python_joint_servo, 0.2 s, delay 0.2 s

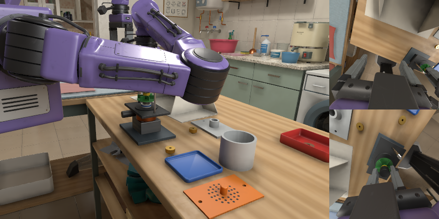R joints 77 40 117 119 -34 -143 -160, 408 -117 156, 0 0 -100, -92 -38 0, 36. L joints 155 19 34 95 -4 -89 61, 490 146 259, 0 0 -100, 0 -100 0, 94. Torso joints 673. Base. Camera -65 -711 328, 65 70 -31, 74 -68 2
right.servo_j([1.335, 0.707, 2.041, 2.082, -0.594, -2.500, -2.787])
right.gripper.move(0.036)
left.servo_j([2.699, 0.327, 0.596, 1.655, -0.065, -1.554, 1.072])
left.gripper.move(0.094)
torso.move(0.673)
base.move(0.000, 0.000, 0.000)

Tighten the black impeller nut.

right.servo_j([1.317, 0.700, 2.059, 2.080, -0.583, -2.529, -2.861])
left.servo_j([2.699, 0.327, 0.596, 1.653, -0.063, -1.556, 1.072])
